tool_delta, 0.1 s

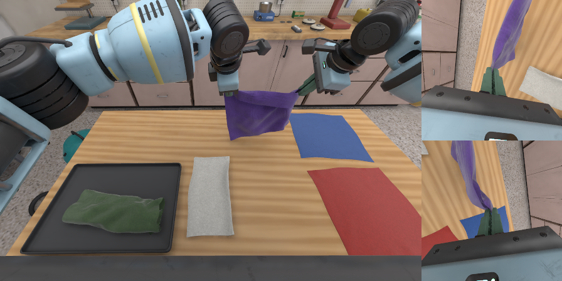R 279 268 437, -13 88 45, 4 -45 89, 3. L 54 269 436, 14 88 45, 3 46 -89, 3. Base. Head 0 49. Camera 1357, 0 75 66, 100 0 0

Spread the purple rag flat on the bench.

R482512481492500499502 L520489485509501500503 B500500500
